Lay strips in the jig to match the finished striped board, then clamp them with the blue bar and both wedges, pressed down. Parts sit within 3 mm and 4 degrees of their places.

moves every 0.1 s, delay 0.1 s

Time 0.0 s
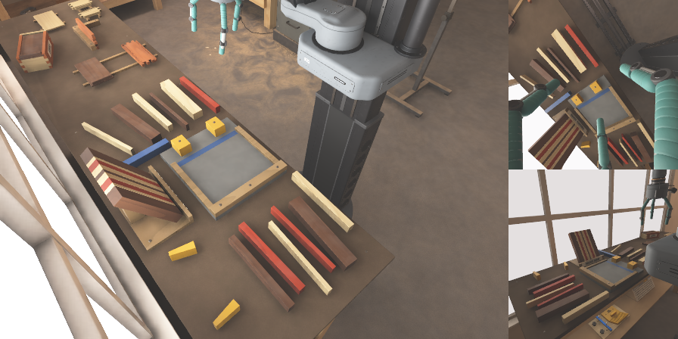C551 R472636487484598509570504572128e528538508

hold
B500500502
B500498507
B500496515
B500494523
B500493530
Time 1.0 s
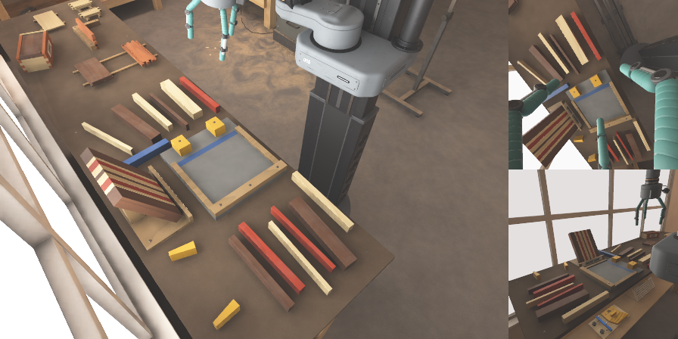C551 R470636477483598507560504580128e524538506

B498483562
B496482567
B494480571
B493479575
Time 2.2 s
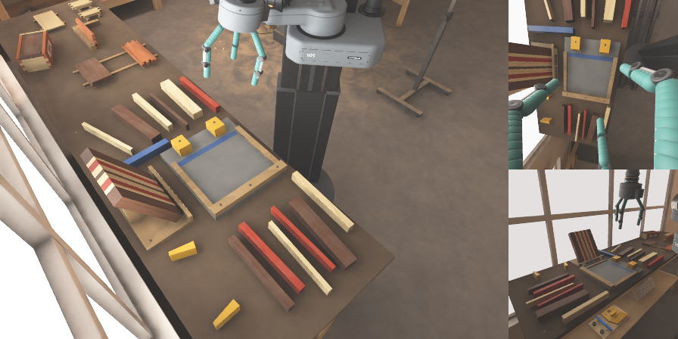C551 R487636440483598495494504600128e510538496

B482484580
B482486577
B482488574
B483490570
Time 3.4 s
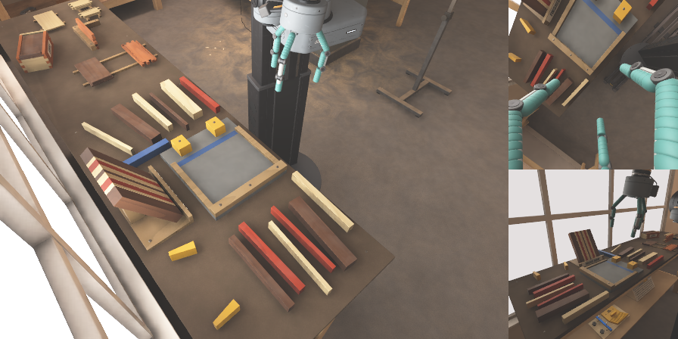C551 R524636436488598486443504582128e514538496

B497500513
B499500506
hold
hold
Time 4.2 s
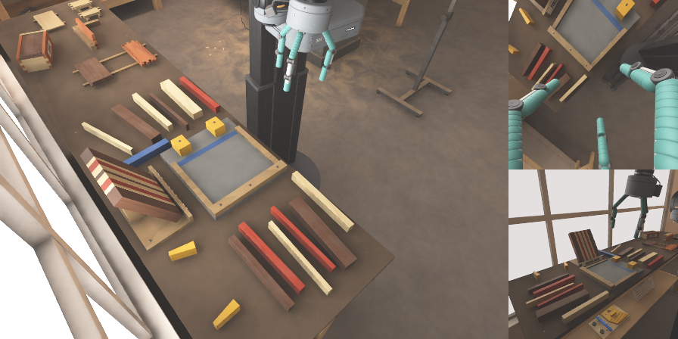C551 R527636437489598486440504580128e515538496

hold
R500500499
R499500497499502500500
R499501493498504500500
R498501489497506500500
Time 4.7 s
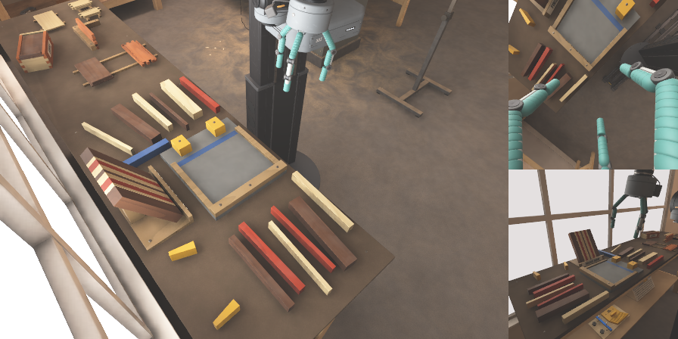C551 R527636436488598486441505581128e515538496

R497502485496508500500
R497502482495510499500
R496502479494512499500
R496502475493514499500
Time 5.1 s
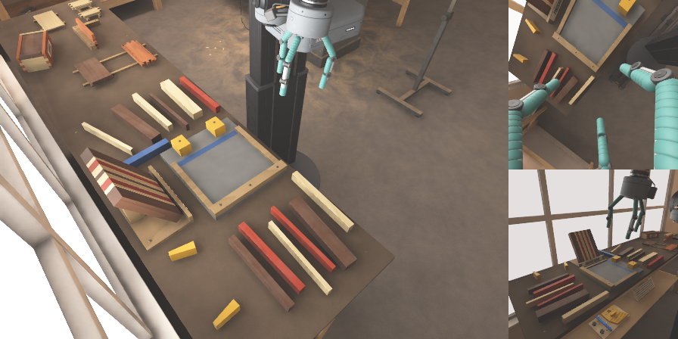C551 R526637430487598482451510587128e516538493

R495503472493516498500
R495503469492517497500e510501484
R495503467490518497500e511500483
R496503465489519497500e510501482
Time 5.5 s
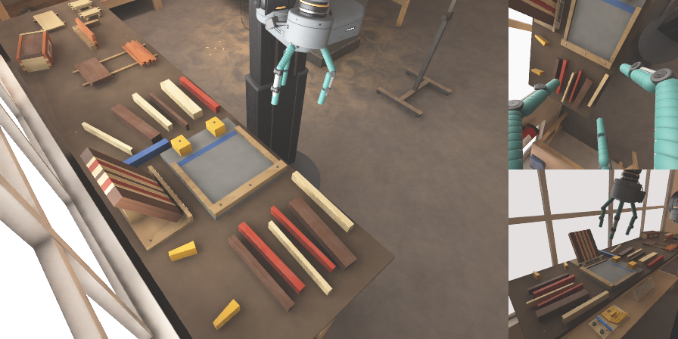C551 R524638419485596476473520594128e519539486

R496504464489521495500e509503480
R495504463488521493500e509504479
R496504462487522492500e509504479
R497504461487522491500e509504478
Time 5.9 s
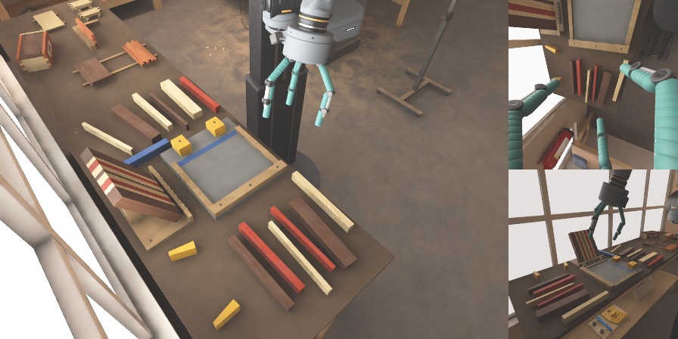C551 R522640403484593466504535594128e523540477

R498505462487523490500e508505476
R499506463488523488500e508505476
R500507464488523486500e508506476
R502507465488523485500e507507477
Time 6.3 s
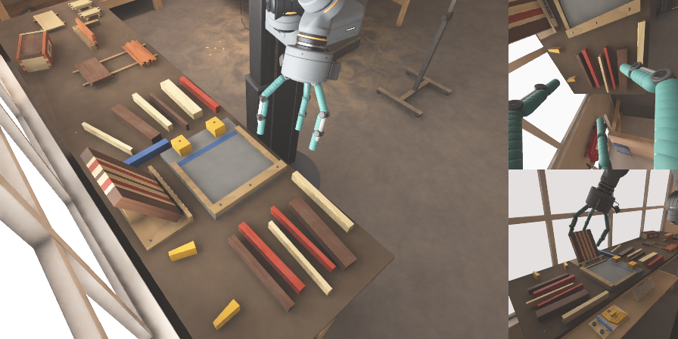C551 R521643387484588456541547579128e527542467

R503508467488523483500e507507477
R504509469489522482500e506507478
R506509472491522480500e505508478
R507509474492521479500e505509480
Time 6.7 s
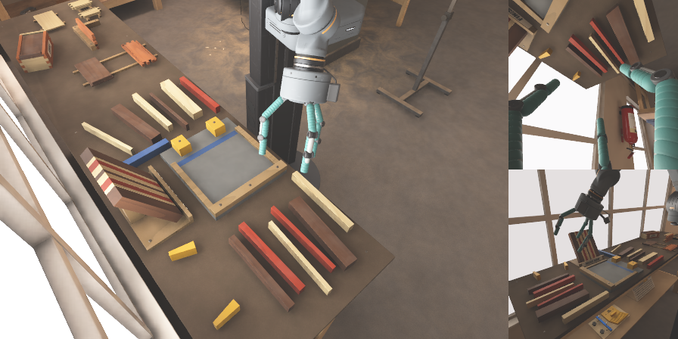C551 R523648372490584446578540548128e530546454

R508510477492521478500e504509481
R510512480494520477500e503510482
R511512483495519477500e503510482
R514514486497520474500e502511482
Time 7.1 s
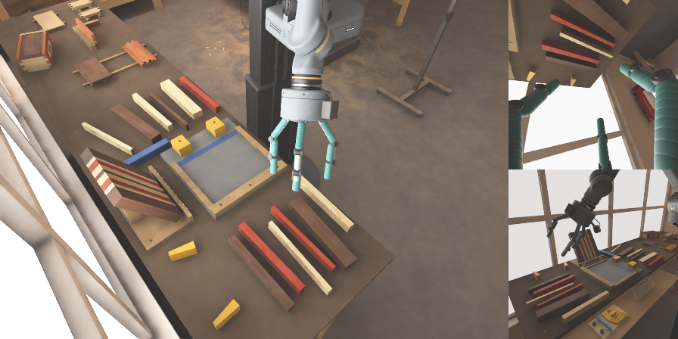C551 R526652363497581441596520522128e531549448

R514513489498520474500e501511485
R513512493499518475500e500510487
R513512496501517476500e500511489
R514511498502515476500e499511490
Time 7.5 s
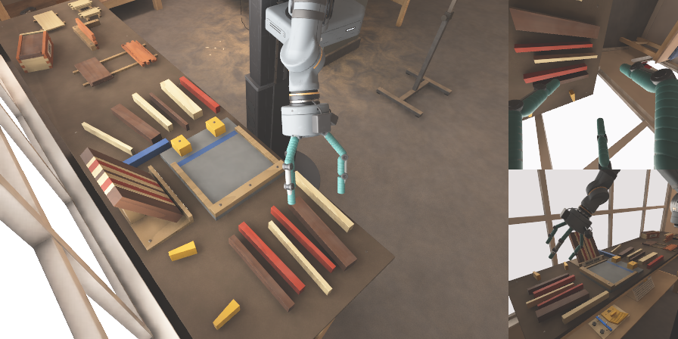C551 R532658359510578438598482494128e532554441

R514511500503514477500e499511492
R514511502504514478500e498510492
R514511504504513480500e498509494
R513509504504512481500e498509495
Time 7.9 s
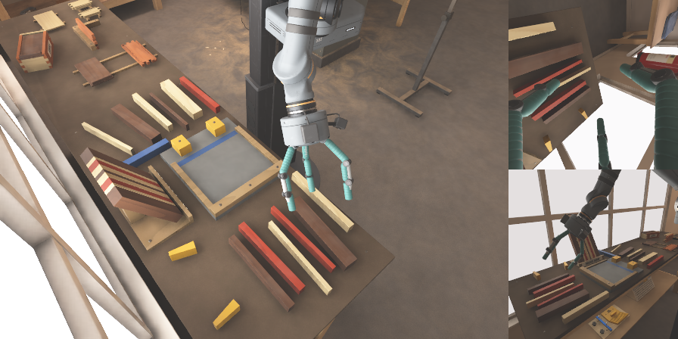C551 R538663359523575438583452471128e532559437

R512508506505510482500e498509496
R511507506505509483500e497508497
R510506506505508485500e498508498
R509505506505507487500e498507498
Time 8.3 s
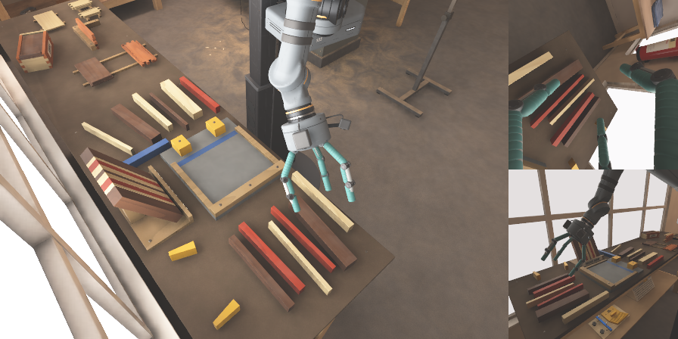C551 R544666361532572439561435455128e531562435

R508504505505506489500e498505498
R507504505504505491500e498505498
R505503504503503493500e499504500
R504502503502502495500
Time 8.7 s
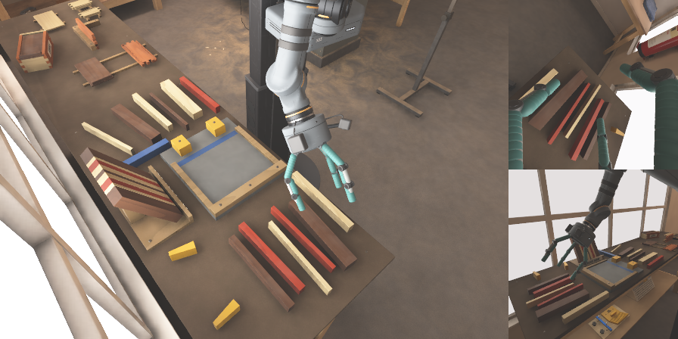C551 R547668363539571441545429445128e530565435

R502501502501502497500
hold
hold
R500514500500499500460
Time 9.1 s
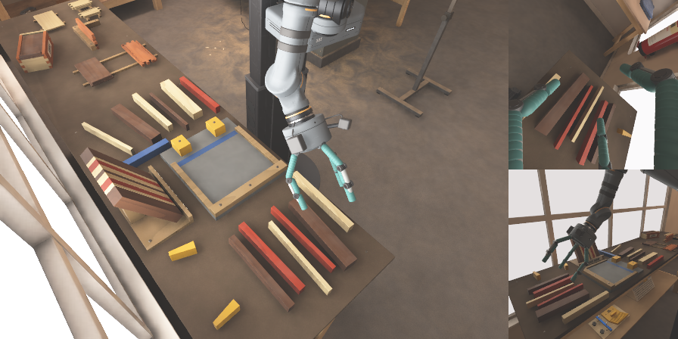C551 R548669364541570441540428443128e530566435

R500528500501499500460
R499533500501500501460
R499531500500500501460
R500526501500500501460
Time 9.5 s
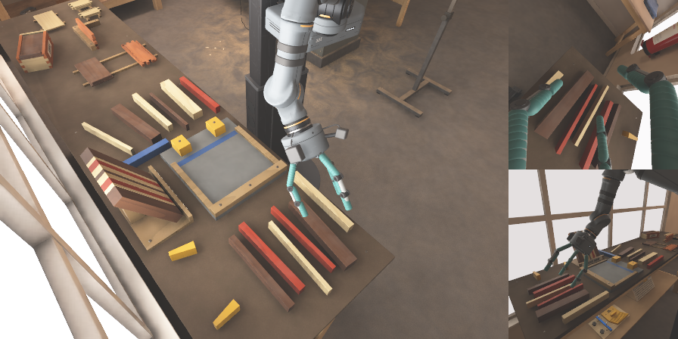C551 R548680364541570442541429442111e528575430

R500523501500500500460
R499521500500500500460
R499520500
R500516500
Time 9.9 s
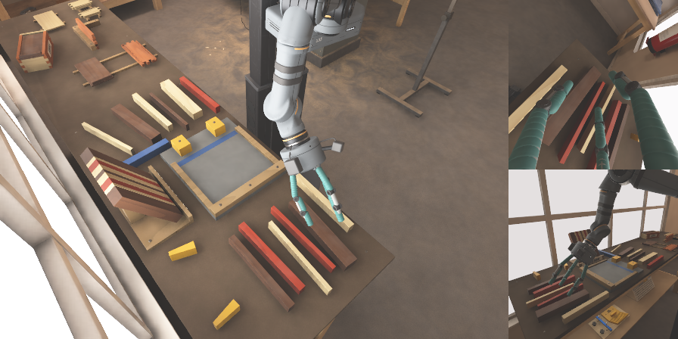C551 R548689365541570442541429443075e526583426

R500514501
R500512501
R499510501
R500507500
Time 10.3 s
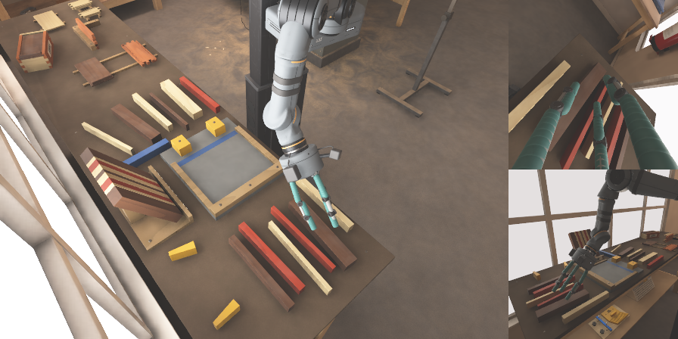C551 R548695365541570442541429443058e526587425

R500505500
R500503500
R500502500500500501500
hold
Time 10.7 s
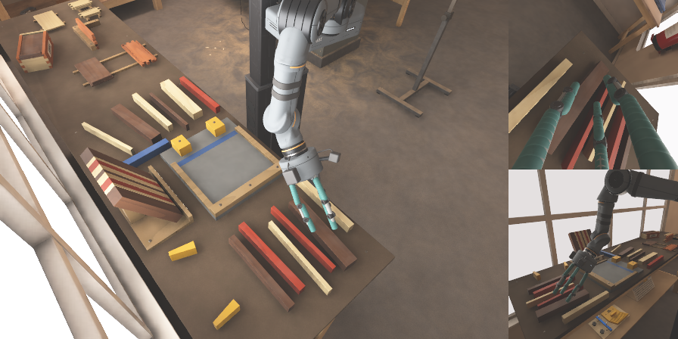C551 R548697365541570442541429443058e525589425

R500500500
hold
hold
R500510500501500499500
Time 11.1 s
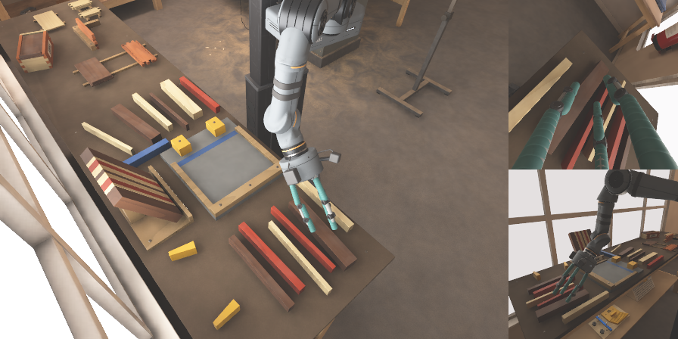C551 R548698365541571442541429443058e526589425

R500519500
R500520500
R500514500
R500509501
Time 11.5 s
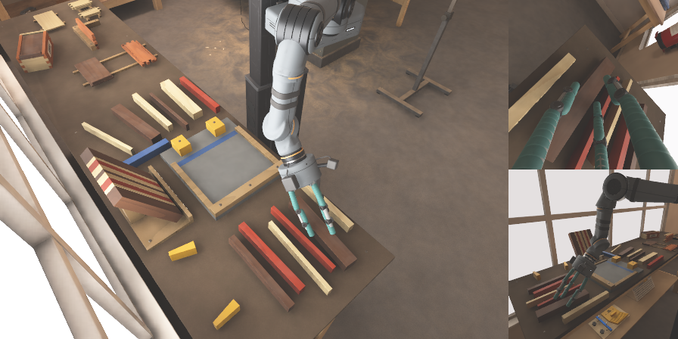C551 R548705365541571443541430442058e524596423

R500505500
hold
R500501500
hold
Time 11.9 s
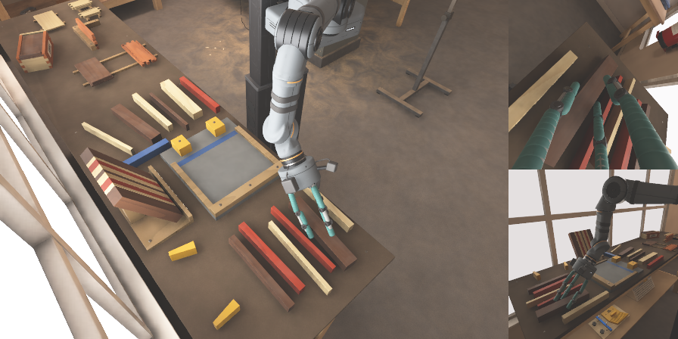C551 R548706365541571443541429442058e524597423

hold
R500500500500500500486
hold
hold
hold
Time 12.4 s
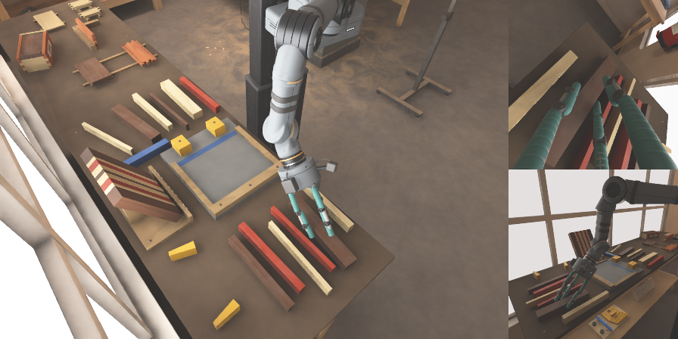C551 R548706365541571443541429442049e524597423

hold
R500499500
R500497500
R500487500500500500506
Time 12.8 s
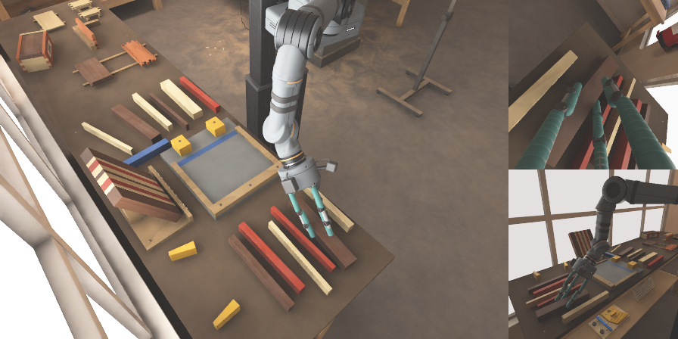C551 R548706365541571443541430442047e524597423

R500474501
R498460502500501500500
R495453504500504499500
R487459510501509499500e505461521
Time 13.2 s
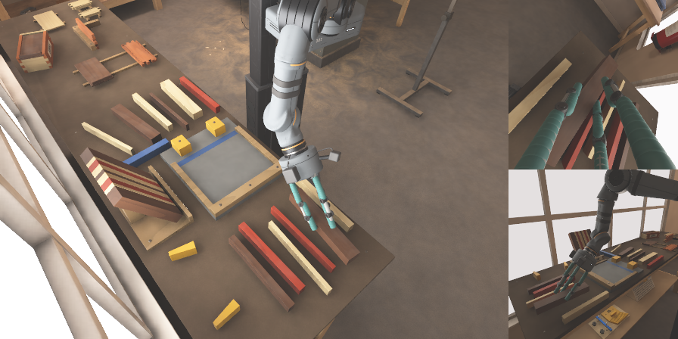C551 R547693365540571442540430441047e525588425

R478472516501515500500
R471486521501520500500
R468497524501523500500
R466502525501524500500
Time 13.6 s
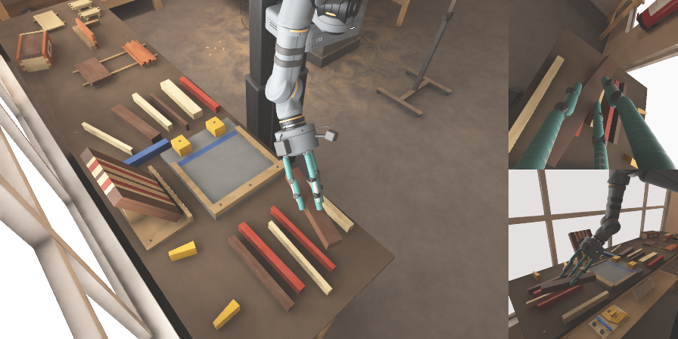C551 R537683373525572435524430433047e527574434

R465502525501524500500
R465502526501524500500
R465501526502524501500
R466501526502524501500
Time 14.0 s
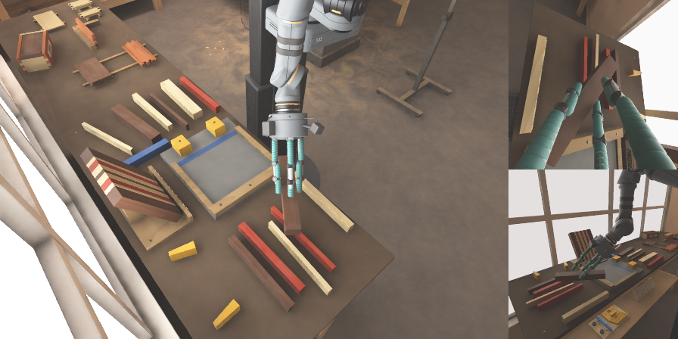C551 R523684383502572431499431428047e527572441

R466501526501524500500
R466502527501524500500
R465502527502525501500
R466501527502525501500
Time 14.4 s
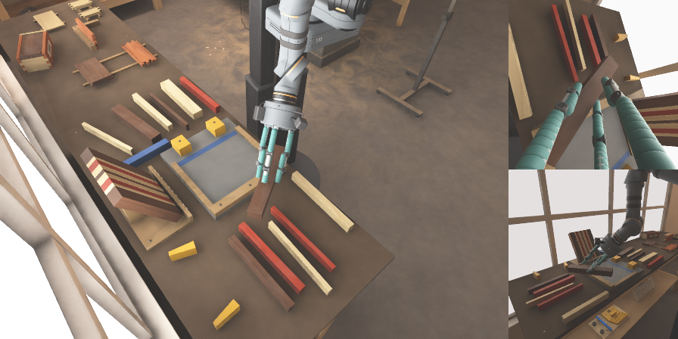C551 R508685394478574436474432431047e529572446

R467501526501524500500
R467501526501524500500
R468503525501523501500
R475511520501518501500
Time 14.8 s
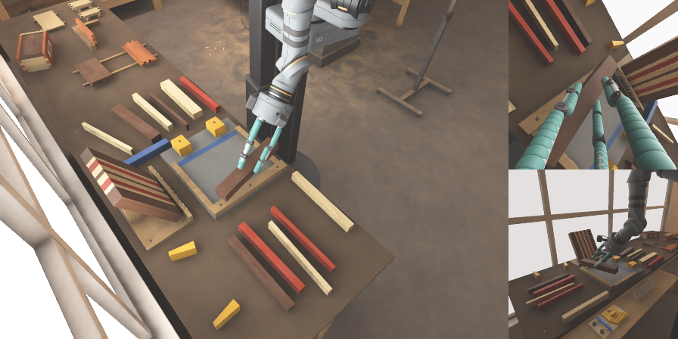C551 R494685405457575449452433443047e530571449

R483519514501513501500
R491520507
R497516502500502500500
R500509500
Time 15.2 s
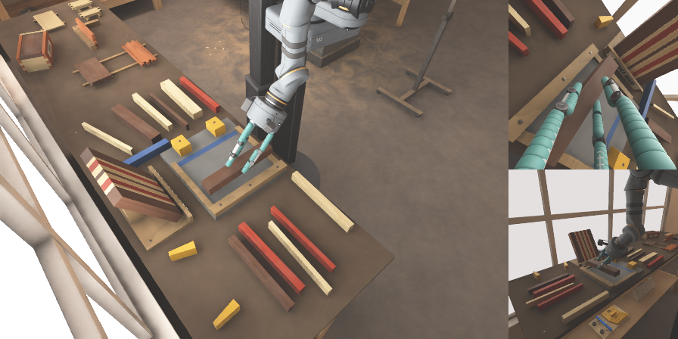C551 R488692410449575457444433450047e529578446

R500504500
R500502500
hold
hold
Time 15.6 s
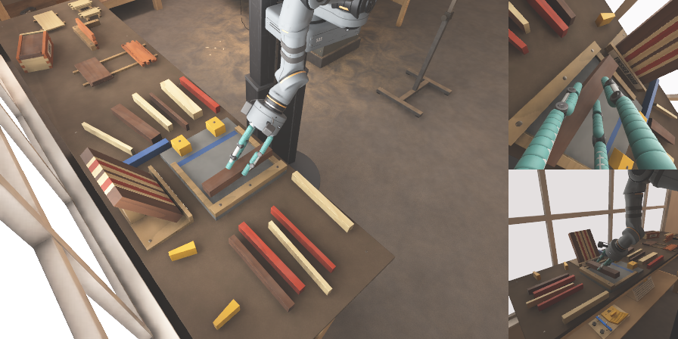C551 R488694410449575457444433451047e528580445

hold
R502504500
R503509500499500499500
R502511500
R501509500
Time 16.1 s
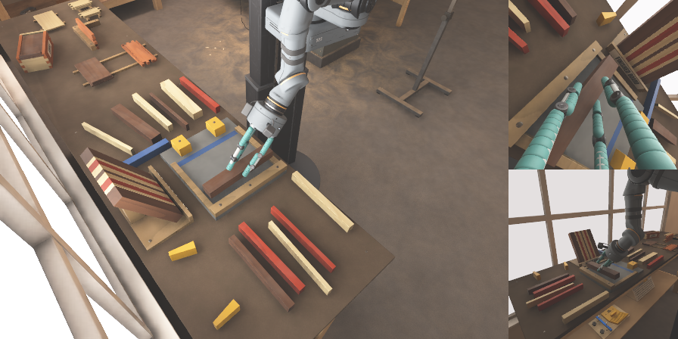C551 R488696410449575457444433451047e528582445

R499505499
R498503498
R499504499499500501500
R500505500498500503500
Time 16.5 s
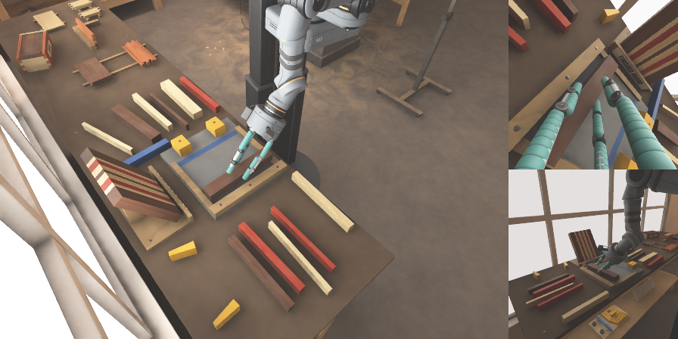C551 R488699410450575456443434451047e527585444

R501504501498500503500
R501503501498500502510
R500502501499500501506
hold
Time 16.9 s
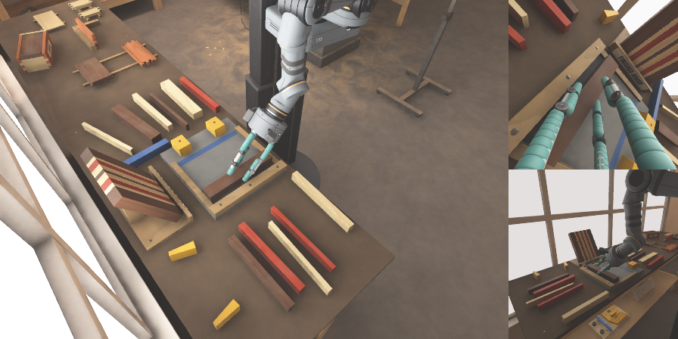C551 R488701410447572454446430453047e527589444

hold
hold
hold
hold
R499486500500501500500
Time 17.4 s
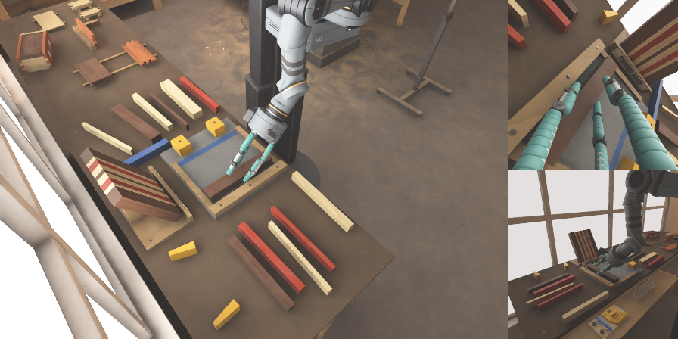C551 R488701410447571454446430453053e527590444

R497473501500502500472
R486469505500504500500
R473475511500508500500
R459486516500512500500
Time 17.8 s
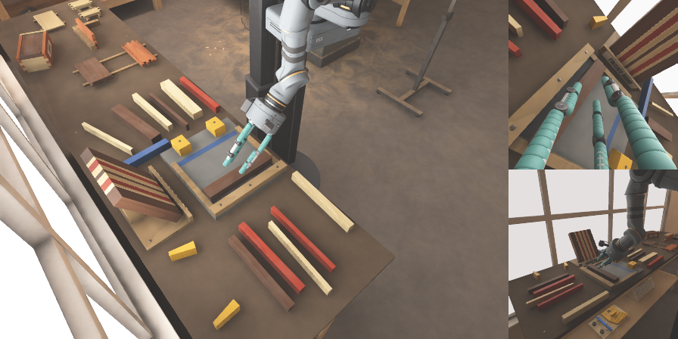C551 R484691411445571456444430456045e528581447

R450496518500515501500
R447501519500517501500
R448501520500517501500
R448501521500516501500
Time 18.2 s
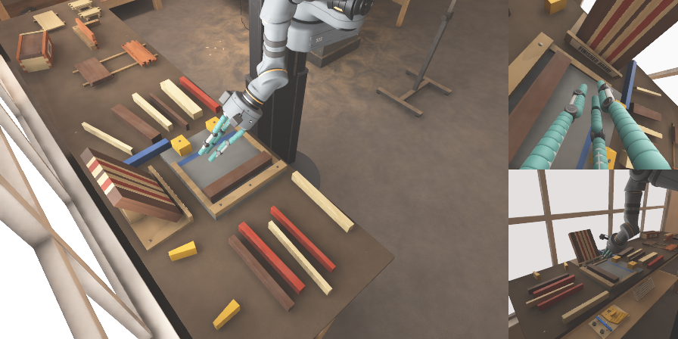C551 R463689419436571470436429469025e520579449

R448501521500516501500
R449501520500517501500
R449501520500517501500
R449501520500516500500
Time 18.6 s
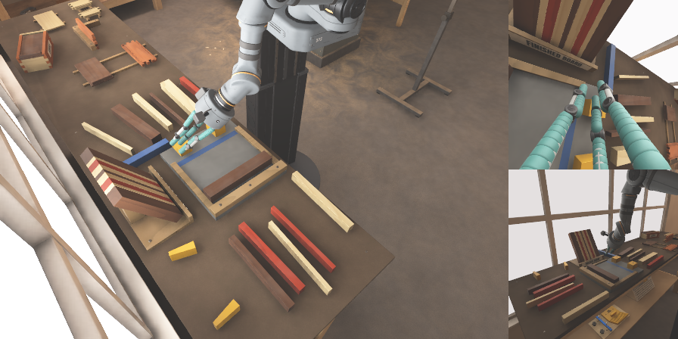C551 R441690427430570486431429485025e509582449

R448501520500516501500
R448501520500516501500
R449501520500516501500
R449500520500516501500
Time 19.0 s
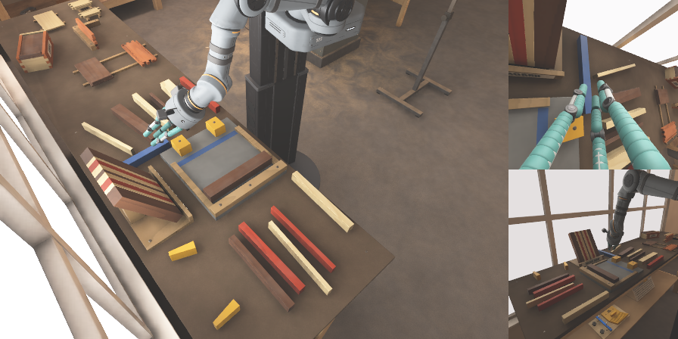C551 R415690437428570506431428504025e492587448

R449501520500516501500
R450501520500516501500
R449501521500516501500
R449501521500516501500
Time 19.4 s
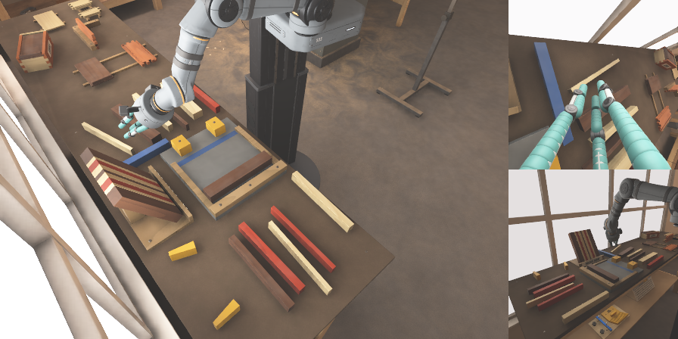C551 R396691444431569522434427518025e480592448

R450502520499516501500
R458508516499513501500
R467515512499510501500
R481517507
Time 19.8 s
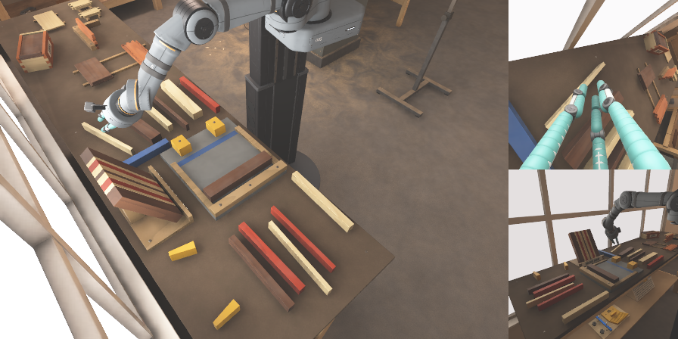C551 R377693452437568536440427532025e464605451

R492515502500502501500
R499510499
R500506498
R499502499499499500500
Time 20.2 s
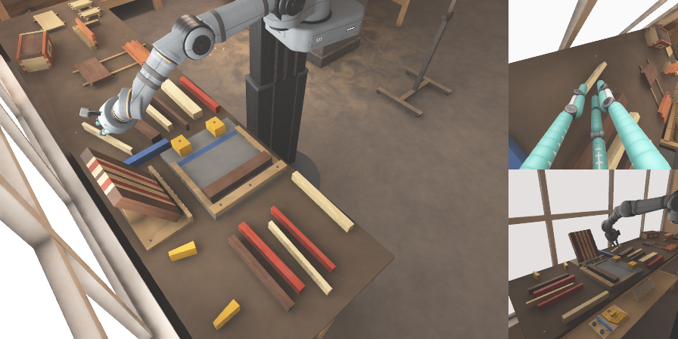C551 R373699453438568539441427534025e460617453

hold
hold
hold
hold
R500500500
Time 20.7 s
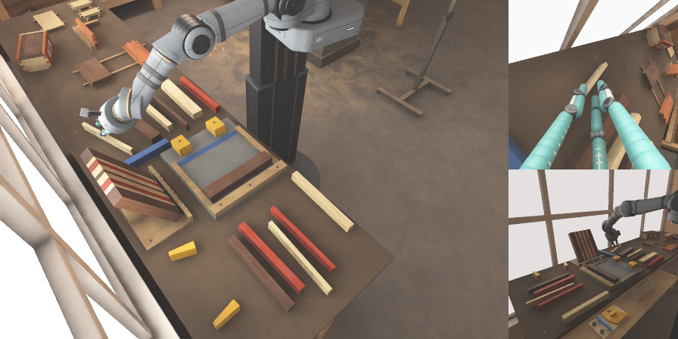C551 R373699453438568538441427534025e460617453

R500505500
R500514500
R499519500500500501500
R498517501
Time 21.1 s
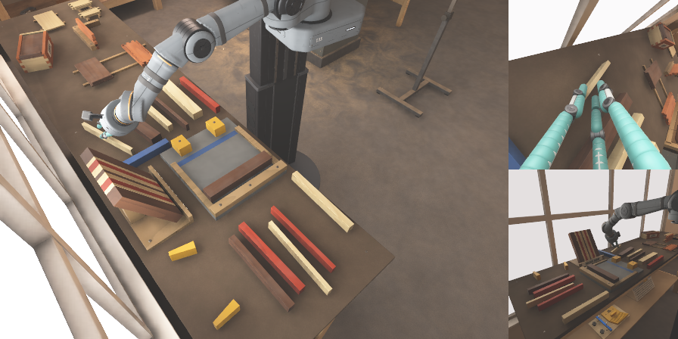C551 R373703453438568538441427534025e460620453

R499511500
R500506500
R500503499
hold
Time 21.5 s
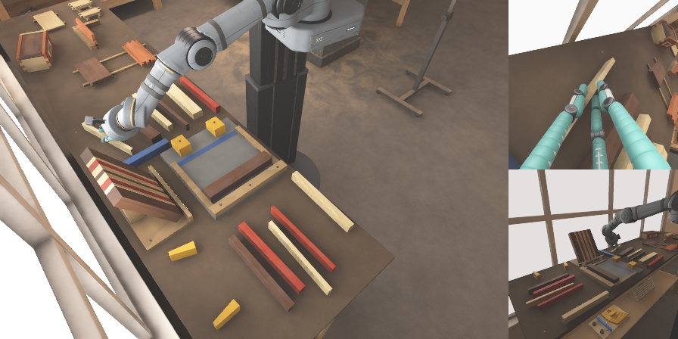C551 R373707453437568538442426534025e460627455

hold
hold
R500500500500500500486
hold
hold
